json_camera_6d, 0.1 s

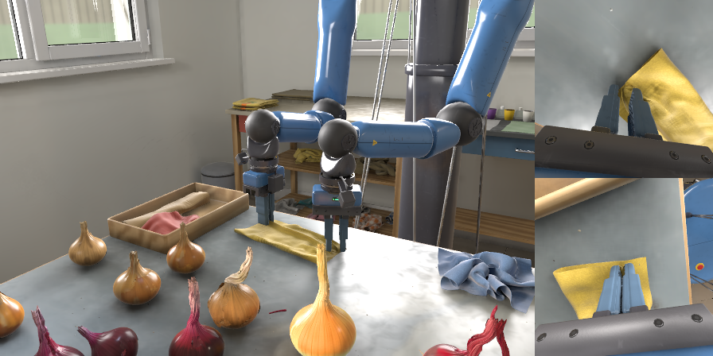R -4 96 1110, 4 95 31, 66 -25 71, 6. L 141 136 963, 3 95 31, -99 -1 12, 17. Base. Camera 452, -3 -95 -31
{"right": {"position": [-0.004, 0.096, 1.110], "rotation": [-0.752, -0.176, 0.636, 0.659, -0.252, 0.709], "gripper": 0.006}, "left": {"position": [0.141, 0.136, 0.963], "rotation": [-0.119, 0.312, -0.943, -0.993, -0.010, 0.122], "gripper": 0.017}, "base": [0.000, 0.000, 0.000]}

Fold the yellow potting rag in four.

{"right": {"position": [-0.001, 0.095, 1.112], "rotation": [-0.751, -0.175, 0.636, 0.659, -0.259, 0.706], "gripper": 0.015}, "left": {"position": [0.142, 0.136, 0.962], "rotation": [-0.120, 0.312, -0.942, -0.992, -0.011, 0.123], "gripper": 0.021}, "base": [0.000, 0.000, 0.000]}
